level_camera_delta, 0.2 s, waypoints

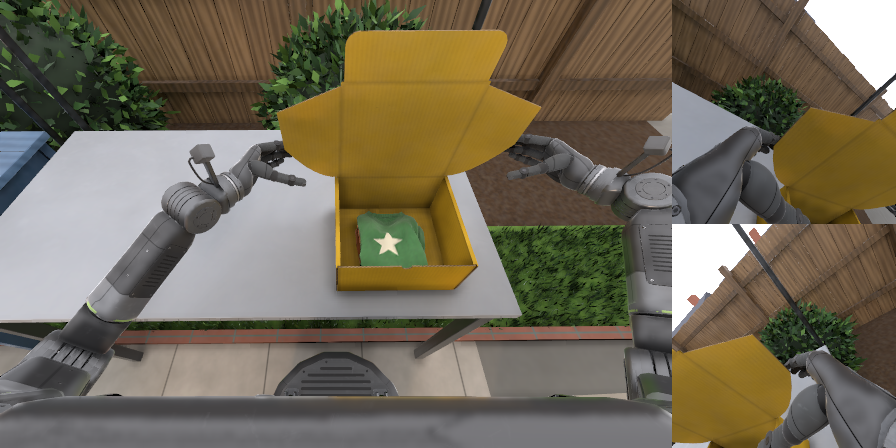R 380 395 451, -94 26 24, 25 0 97, 96, tips 15 -12 123, 21 105 124, 4 106 126, -13 107 122, -28 104 102. L -87 395 432, 93 26 25, 26 0 -96, 96, tips 15 12 123, 21 -106 124, 4 -107 126, -12 -107 121, -28 -104 102. Base. Head 0 54. Camera 631, 0 82 57, 100 0 0

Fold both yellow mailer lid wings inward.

R500499499t500500500i500500500m500500500r500500500l501500500 L502499481500500500500t500500500i500501501m500501500l500500500 B500500500 E500499
